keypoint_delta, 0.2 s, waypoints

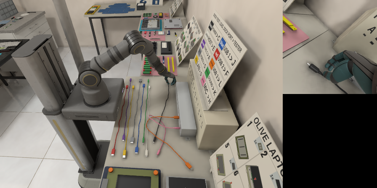R 161 763 944, 1 100 5, 99 0 -15, 10, tips 13 31 103, 20 54 105, 6 53 105. Base. Camera 776, -4 67 74, 100 5 0

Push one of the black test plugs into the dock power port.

R501501509485501501512501497t499487502i500501500m500502500 B500500500
